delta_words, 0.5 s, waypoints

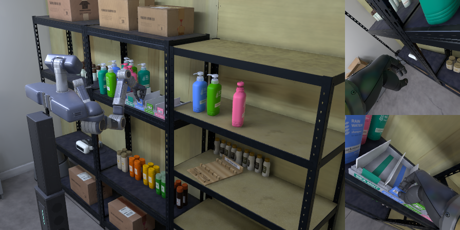R -219 757 2202, 5 100 7, 71 -8 70, 0, tips 15 39 124, 23 53 125, 6 53 125, -10 43 56, -22 42 51. L -675 888 2461, -1 100 6, 28 6 -96, 12, tips 15 -33 124, 24 -60 125, 6 -60 125, -10 -40 66, -21 -39 60. Base. Camera 1139, 0 37 93, 100 0 0

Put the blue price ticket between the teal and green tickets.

R down 12 near 1 tipaway 0 open 1t500512496i499493497m500494497r500500500l500500500 L right 0 open 1t500500500i500501500m500500500r500499499l500500500 B500500500
